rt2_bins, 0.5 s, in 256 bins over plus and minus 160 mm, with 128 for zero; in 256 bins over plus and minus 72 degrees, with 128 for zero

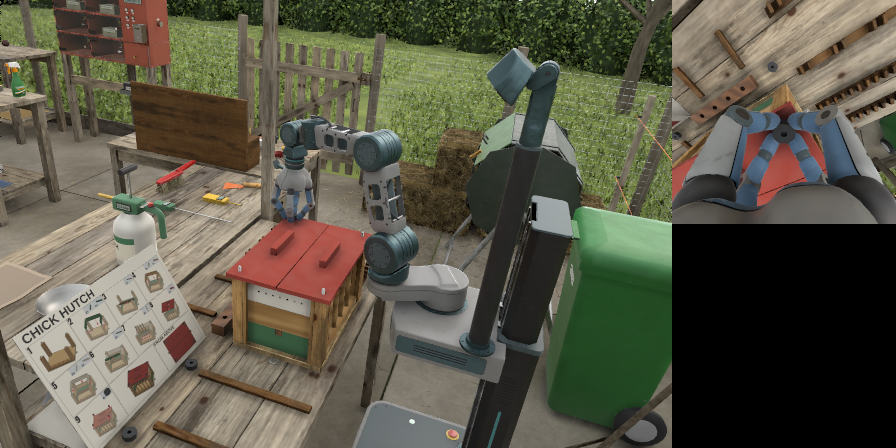R 554 -55 258, 0 1 -100, -97 -23 0, 23, tips 0 -21 156, 21 0 157, 0 21 157, -21 0 157. Base. Camera 5 1245 950, 26 -85 -45, -94 -33 8

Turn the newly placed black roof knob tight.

0 128 128 128 128 128 123 242 128 114 136 145 128 142 127 146 142 110 128 142 128 128 128
